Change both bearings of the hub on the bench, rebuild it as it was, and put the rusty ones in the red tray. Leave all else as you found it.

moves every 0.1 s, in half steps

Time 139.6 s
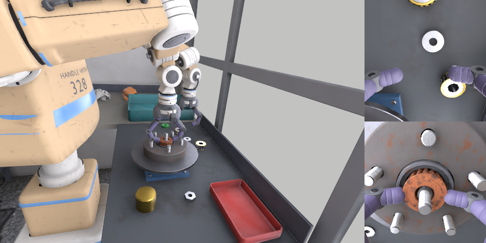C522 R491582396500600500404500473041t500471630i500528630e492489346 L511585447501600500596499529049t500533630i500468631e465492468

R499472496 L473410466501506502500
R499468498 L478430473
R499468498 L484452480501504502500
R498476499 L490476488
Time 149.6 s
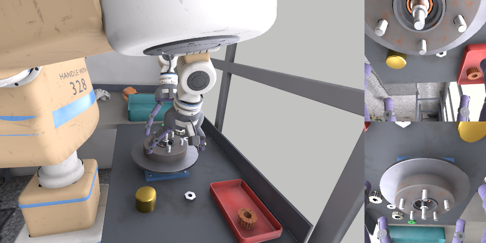C522 R501566360490592538403500475126t500426646i500573647e498490281 L495566386510592462597500525126t500574646i500426647e466491462

Ri500501500
B500504500
B499517500
R497496505 L497496505 B499532500
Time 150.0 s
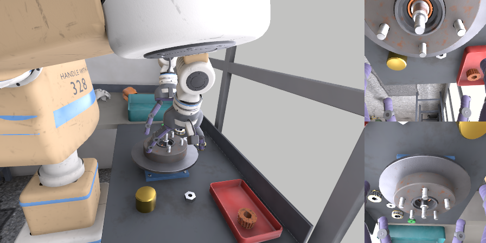C522 R501566361490592538403500475126t500425646i500574647e498490283 L495566388510592463597500525126t500574646i500426647e465491464

B499544499
B499548499
B498542500
B499528500
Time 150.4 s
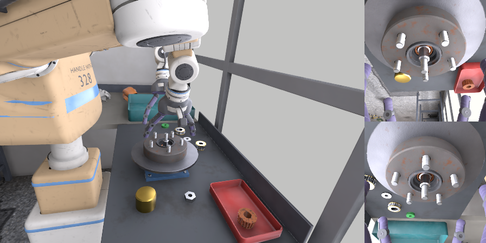C522 R495565382490592537403500475126t500425646i500574647e493490301 L489566409510592462597500525126t500574646i500426647e460491482

L499498490
hold
hold
hold
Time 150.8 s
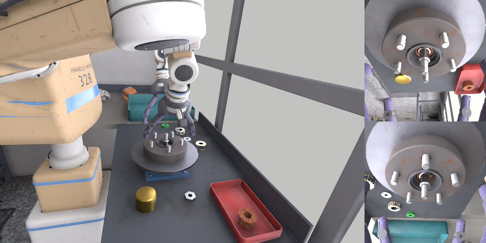C522 R495566381490592538403500475126t500425646i500574647e492490303 L489566408510592462597500525126t500574646i500426647e460491484

hold
R495510504 L495510506
R496528501 L496528501
R498548499 L496548499
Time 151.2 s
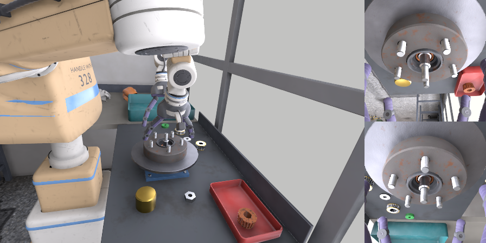C522 R495570382490592538403500475126t500425646i500574647e492492303 L488570409510592462597500525126t500574646i500426647e460493484

R498562501 L496562501
R497562503 L496564499
R495556506 L497558497
R493538512 L499538490
